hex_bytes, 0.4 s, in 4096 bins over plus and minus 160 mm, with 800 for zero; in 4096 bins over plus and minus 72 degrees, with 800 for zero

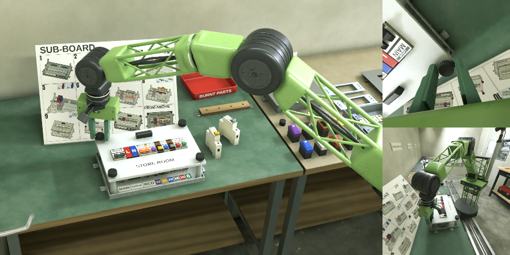R -210 1086 1333, 0 100 0, -99 0 14, 31. Base. Camera 1165, 3 61 79, 100 -5 0

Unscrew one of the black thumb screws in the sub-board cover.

8008008007FC7FFBD6B3E800800800
